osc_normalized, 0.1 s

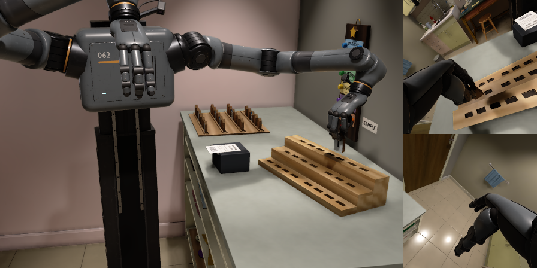R 505 -20 1240, 0 0 -100, 100 0 0, 96, tips 17 -13 122, 29 106 123, 6 107 125, -18 107 121. L 317 616 1009, -3 5 -100, -28 96 6, 7, tips 17 -35 123, 24 -58 125, 6 -58 125, -14 -43 57. Base. Camera 1350 -137 1400, -91 27 -30, 29 96 -1

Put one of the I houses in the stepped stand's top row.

[0.000, 0.000, 0.000, 0.000, 0.000, 0.000, -1.00, 0.000, 0.000, 0.000, 0.000, 0.000, 0.000, 0.000, 0.000, 0.000, 0.000, 0.000, 0.000, -0.033, 0.038, -0.006, 0.020, 0.006, -0.075, 1.00, 0.000, 0.000, 0.000, 0.000, 0.000, 0.000, 0.000, 0.000, 0.000, 0.000, 0.000, 0.000, 0.000, 0.000, 0.000]
